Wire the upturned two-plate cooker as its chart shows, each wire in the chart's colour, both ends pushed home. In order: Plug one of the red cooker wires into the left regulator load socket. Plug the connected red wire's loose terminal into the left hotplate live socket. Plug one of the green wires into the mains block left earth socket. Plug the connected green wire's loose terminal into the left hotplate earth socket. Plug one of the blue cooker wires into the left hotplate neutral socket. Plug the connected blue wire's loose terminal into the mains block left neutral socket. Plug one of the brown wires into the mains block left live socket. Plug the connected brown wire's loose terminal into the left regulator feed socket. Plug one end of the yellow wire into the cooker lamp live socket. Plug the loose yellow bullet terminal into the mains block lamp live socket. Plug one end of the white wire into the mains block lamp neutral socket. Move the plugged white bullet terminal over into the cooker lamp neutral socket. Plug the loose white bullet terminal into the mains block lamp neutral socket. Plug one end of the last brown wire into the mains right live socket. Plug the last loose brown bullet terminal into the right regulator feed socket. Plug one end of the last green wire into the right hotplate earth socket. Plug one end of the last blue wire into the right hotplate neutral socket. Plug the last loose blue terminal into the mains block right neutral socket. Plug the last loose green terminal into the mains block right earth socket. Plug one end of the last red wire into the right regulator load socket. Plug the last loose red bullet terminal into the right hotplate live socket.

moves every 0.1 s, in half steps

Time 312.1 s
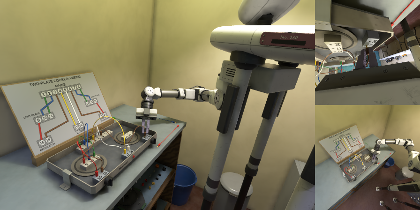C520 R494613455502571430600502505010e575577532

hold
R500502500
hold
hold
R500498500
R500492500
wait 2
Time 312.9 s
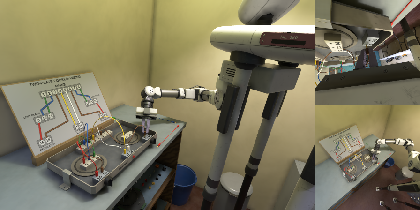C520 R494612455502571430600501505010e575576532

hold
hold
R498500500496500499500
R498500500494500499500
R500500500492500500500
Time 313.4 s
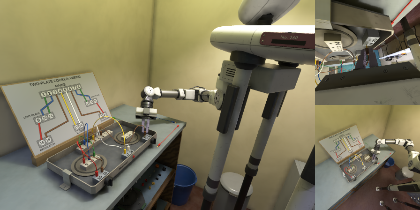C520 R494612455503569428600501505010e575578532

R500500500492500500500e508506500
R500506500e504504499
R500510498
R500514498
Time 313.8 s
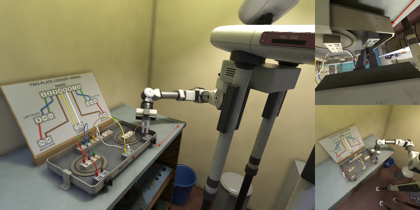C520 R494613455503567426600501505010e576579532

R500512500
R500514500
R500518500
R500520500
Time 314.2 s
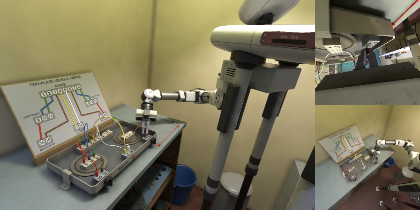C520 R494614455502566425600502505010e577580531

R500524500
R498526500
R498530500
R500530500
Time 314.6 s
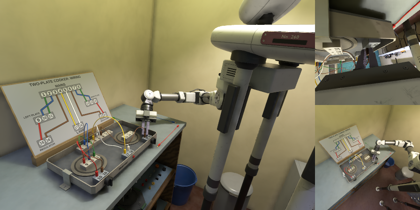C520 R494615455502565424600502505010e577582531

R498502502502500498500
R498502502504500499500
hold
hold
